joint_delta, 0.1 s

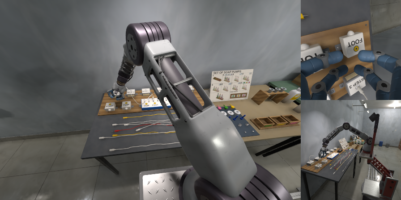R joints -25 56 78 42 40 -87, 835 403 147, 1 48 -88, 16 86 48, 22, tips 18 -19 131, 18 19 130, -18 13 146, -18 -13 146. Torso joints 517. Base. Head -6 45. Camera 231 182 692, 71 -7 -70, -10 -100 0

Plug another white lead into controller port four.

R507496532563523512501t500500500i500501500m500500500r500500500 B500500500 E500500
